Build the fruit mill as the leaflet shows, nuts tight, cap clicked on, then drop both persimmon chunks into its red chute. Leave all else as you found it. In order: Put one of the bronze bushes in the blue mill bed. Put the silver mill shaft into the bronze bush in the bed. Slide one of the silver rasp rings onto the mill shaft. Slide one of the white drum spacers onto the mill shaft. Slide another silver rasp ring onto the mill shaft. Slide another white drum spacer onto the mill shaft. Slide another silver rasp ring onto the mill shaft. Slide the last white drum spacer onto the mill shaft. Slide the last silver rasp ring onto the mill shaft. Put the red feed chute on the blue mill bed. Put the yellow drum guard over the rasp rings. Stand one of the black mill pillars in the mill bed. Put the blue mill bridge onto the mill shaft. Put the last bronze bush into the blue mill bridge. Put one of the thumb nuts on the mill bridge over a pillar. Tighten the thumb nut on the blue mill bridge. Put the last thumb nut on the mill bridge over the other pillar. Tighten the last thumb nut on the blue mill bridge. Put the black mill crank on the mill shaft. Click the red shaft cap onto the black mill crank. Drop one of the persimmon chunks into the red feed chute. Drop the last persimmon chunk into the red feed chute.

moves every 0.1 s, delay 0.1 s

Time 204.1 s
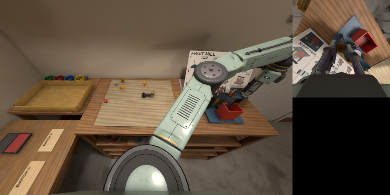C548 R636593341500600500421500439027e552553317 E500549

R500500500500561500500
R500500500500562500500
R500500500499561500500e501500499
R500500500499560500500
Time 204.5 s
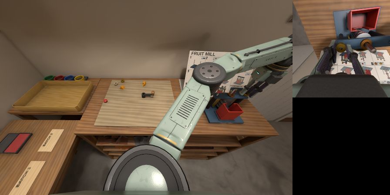C548 R636593341500600500403500522027e552554317 E500549

R500500500500558500511
R500500499500540500500
R500500499500518500500
R500500500500506500500
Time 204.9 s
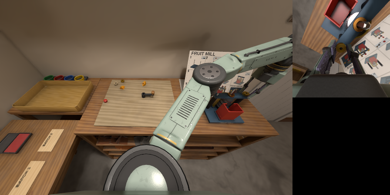C548 R636593341500600500444500583034e552554317 E500549

hold
hold
hold
R500500500500484500500e499497500
